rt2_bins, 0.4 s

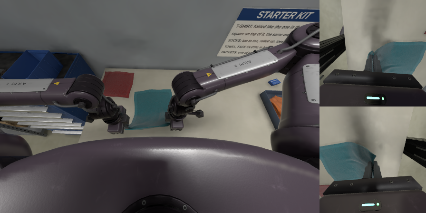R 285 -63 190, 0 5 -100, -100 -3 0, 5. L 271 169 192, 0 -9 -100, 100 3 0, 3. Base. Head 0 63. Camera 118 1 713, 45 0 -89, 0 -100 0

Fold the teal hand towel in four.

0 128 128 128 128 128 128 249 127 128 128 128 128 128 253 156 128 128 128 128
